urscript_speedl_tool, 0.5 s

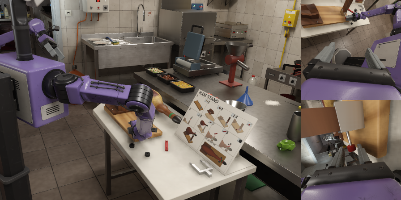R -71 707 1310, -30 37 88, 18 93 -33, 40. L -497 349 1445, 64 68 -37, -11 -40 -91, 94. Base. Camera 774, 2 38 93, 100 -4 0

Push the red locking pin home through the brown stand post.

speedl(in_tool([0.000, 0.000, 0.000, 0.00, 0.00, 0.00]), a=5) # right
rq_move(170) # right
speedl(in_tool([0.000, 0.000, 0.000, 0.00, 0.00, 0.00]), a=5) # left
rq_move(0) # left
set_base([0.000, 0.000, 0.000])
